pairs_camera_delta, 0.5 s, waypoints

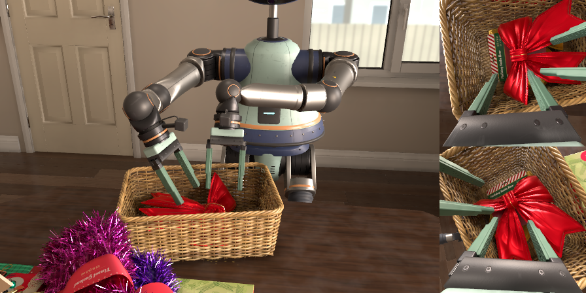R -78 105 1056, 46 86 23, -45 45 -77, 66. L 10 94 1094, -6 100 -5, -100 -6 -1, 66. Camera 618, -1 -92 -39

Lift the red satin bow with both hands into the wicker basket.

R: position x=-62 y=-80 z=-14 rotation rx=+0.0 ry=+0.3 rz=+0.1 grip=+8 | L: position x=+41 y=-85 z=-10 rotation rx=+0.3 ry=+0.0 rz=+0.0 grip=+5
